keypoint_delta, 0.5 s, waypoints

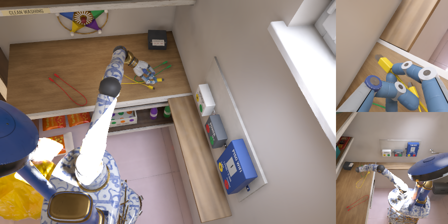R 73 1257 963, 79 58 -19, -61 77 -21, 15, tips 0 28 101, 8 4 143, -9 4 143. Base. Camera 2236, 10 85 51, 99 -11 0

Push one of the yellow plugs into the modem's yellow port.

R545482457503474474526443462t500500500i491500496m510498495 B500500500
